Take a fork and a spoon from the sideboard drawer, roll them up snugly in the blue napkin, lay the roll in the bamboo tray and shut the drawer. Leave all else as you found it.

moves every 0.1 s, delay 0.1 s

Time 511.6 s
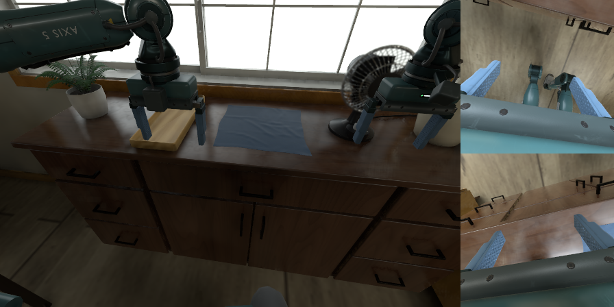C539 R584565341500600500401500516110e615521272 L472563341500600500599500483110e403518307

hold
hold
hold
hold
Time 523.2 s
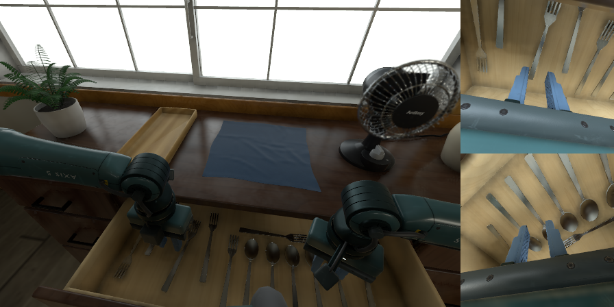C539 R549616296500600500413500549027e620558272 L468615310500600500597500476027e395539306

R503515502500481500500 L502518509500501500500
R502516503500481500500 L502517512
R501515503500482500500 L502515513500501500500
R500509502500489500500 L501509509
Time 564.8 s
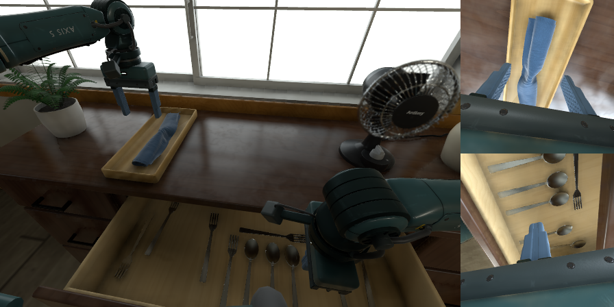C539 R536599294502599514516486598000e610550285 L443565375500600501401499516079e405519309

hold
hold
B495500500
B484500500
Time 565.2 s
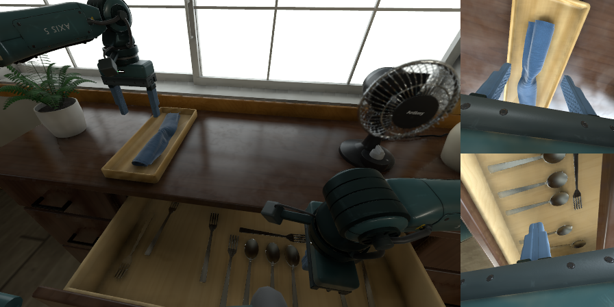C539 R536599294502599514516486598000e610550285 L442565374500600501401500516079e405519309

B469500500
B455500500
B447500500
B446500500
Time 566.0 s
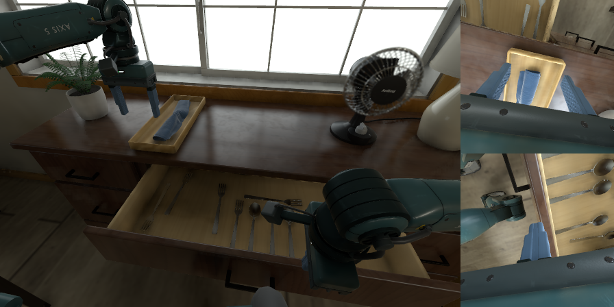C539 R536599294502599514516486598000e610550286 L442565374500600501401500516079e405519309

hold
hold
hold
L500500499
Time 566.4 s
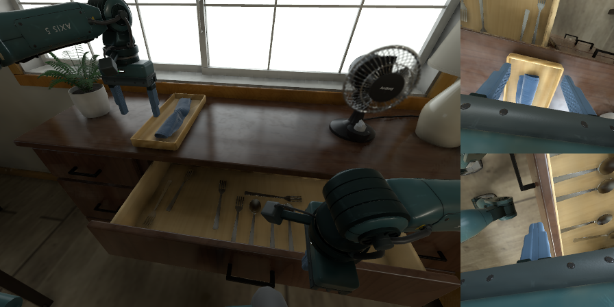C539 R536599294502599514516486598000e610550285 L442565374500600500401500516079e405519309

hold
hold
hold
R500522498501500500500
R500544497502500499500
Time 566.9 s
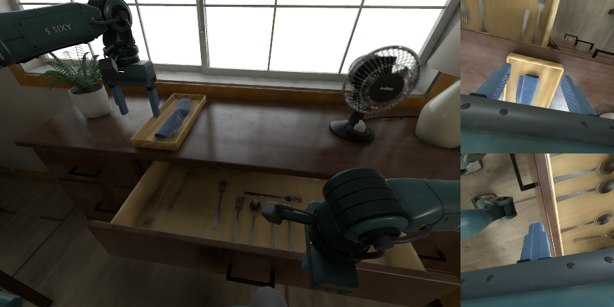C539 R536599294502599514516486598000e610550285 L442565374500600500401500516079e405519309

R502547503503500499500
R503536512505500500500
R505521525507500499500
R506509536509500498500
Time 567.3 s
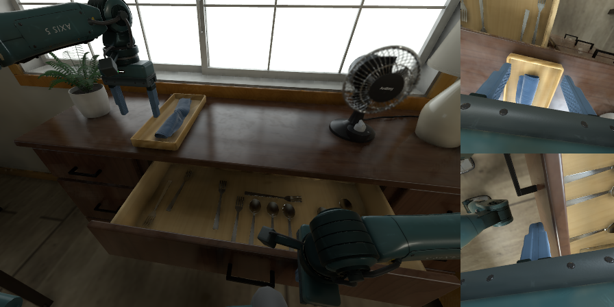C539 R536616295503598518516481597000e610560283 L442565374500600500401500516079e405519309

R507504549513500498500
R509504555516500498500
R510503557518501497500e499498502
R510502556518501497500e497496504
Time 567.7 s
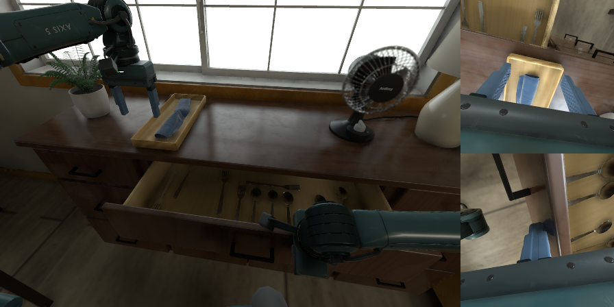C539 R539618313505594535514465592000e610560283 L442565374500600500401500516079e405519309

R510502555517500497500
R510501555517500497500
R510501555517501497500
R509500554517501497500
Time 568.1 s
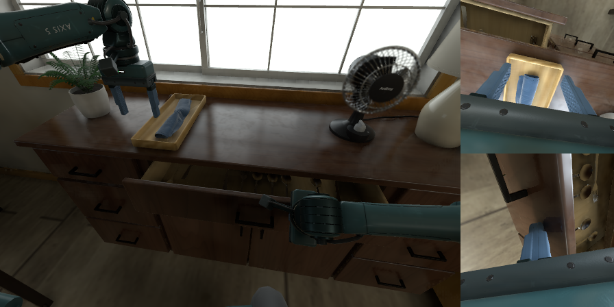C539 R543619335509582557512442581000e609559284 L442565374500600500401500516079e405519309

R508500544513501498500
R506499533508500499500
R505499525505500499500
R504499521504501499500
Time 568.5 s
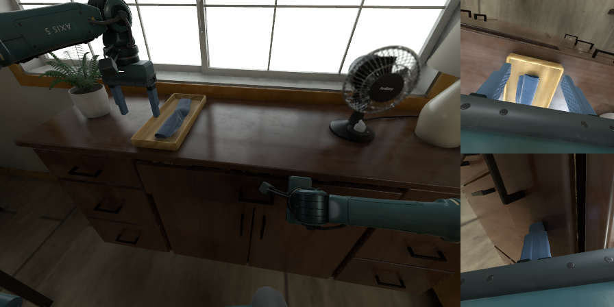C539 R545619353511569571510428569000e606562285 L442565374500600500401500516079e405519309

R502499512502501500500
hold
hold
R497494485
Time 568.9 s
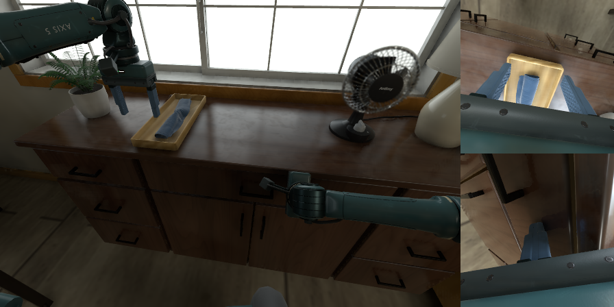C539 R546619357512567573510426567000e605562286 L442565374500600500401500516079e405519309

R494488465501500500540e509496494
R492481454500500500540
R493475456500500500540
R493472458500500500540
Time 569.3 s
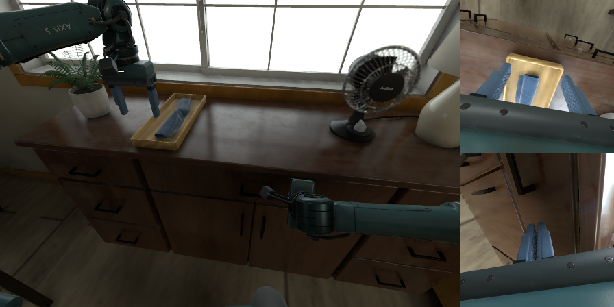C539 R544614345512567574510425566009e608560284 L442565374500600500401500516079e405519309

R494472462500501500540
R497482476500501500540
R499494491499500500540
R500499499499500500535
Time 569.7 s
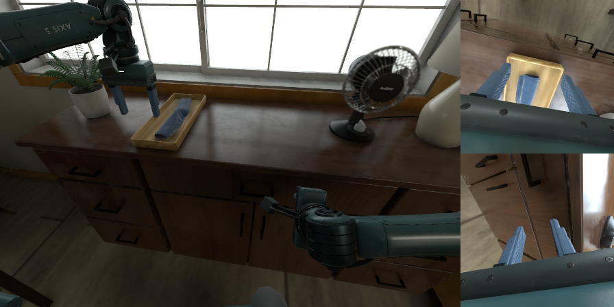C539 R542604330512566574511425566045e610558283 L442565374500600500401500516079e405519309

hold
hold
hold
hold
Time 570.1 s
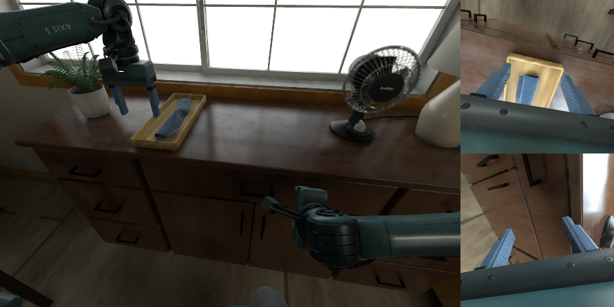C539 R542604330512567573511426566080e610558283 L442565374500600500401500516079e405519309

hold
hold
hold
hold
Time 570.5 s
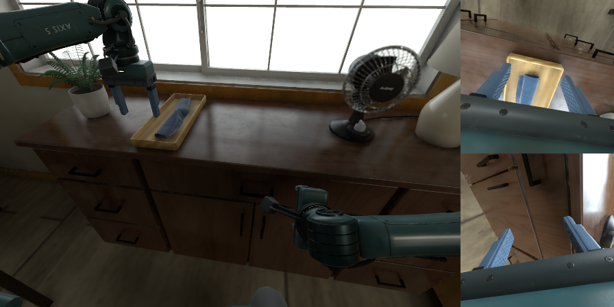C539 R542604330512567573511426566080e610558283 L442565374500600500401500516079e405519309

hold
hold
hold
hold
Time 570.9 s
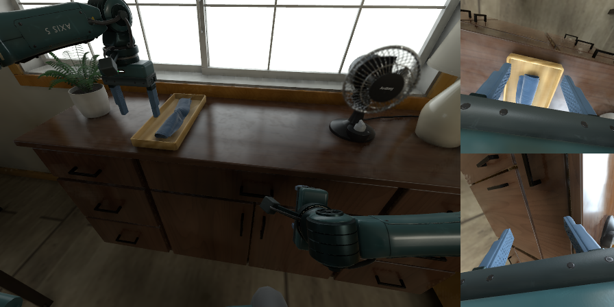C539 R542604330512567573511426566080e610558283 L442565374500600500401500516079e405519309

done
